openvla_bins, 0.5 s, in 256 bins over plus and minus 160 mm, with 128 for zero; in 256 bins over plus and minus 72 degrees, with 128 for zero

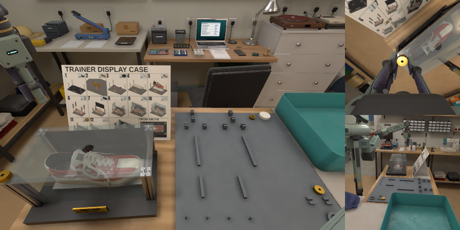R -357 -54 430, 1 75 66, 80 39 -46, 24. Base. Head -29 41. Camera 534, 0 -75 -66

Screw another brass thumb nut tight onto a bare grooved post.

105 172 161 128 121 122 30 128 128 128 128 128
